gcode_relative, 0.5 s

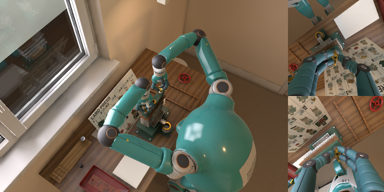R 386 -145 296, -6 -2 -100, -56 -83 5, 5, tips 0 -10 145, 12 10 146, -12 13 146. L 384 18 296, -4 -2 -100, 58 82 -4, 6, tips 0 12 145, 12 -11 146, -12 -10 146. Base. Camera -7 602 1511, 31 -45 -84, -84 -55 -1

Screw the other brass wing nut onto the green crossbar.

T1 G91 G1 X0.6 Y-1.8 Z-11.4 A-0.1 B0.1 C-18.8 S0.0
T2 G91 G1 X0.1 Y-1.1 Z-11.9 A-0.4 B0.4 C-18.5 S0.0
